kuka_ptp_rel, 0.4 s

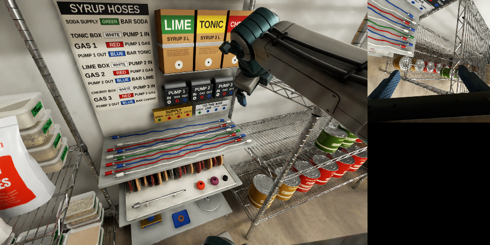R joints -34 -32 -36 103 -57 76 -20, 346 -275 350, 39 -61 -69, 16 -69 70, 110. Torso joints 301. Base. Head -23 34. Camera 5 116 531, 76 -33 -56, -39 -92 0

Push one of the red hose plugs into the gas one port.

PTP_REL {A1 -14.76, A2 -12.28, A3 -9.56, A4 5.51, A5 -4.69, A6 -6.58, A7 25.22}
SET_torso({t1 0.9})
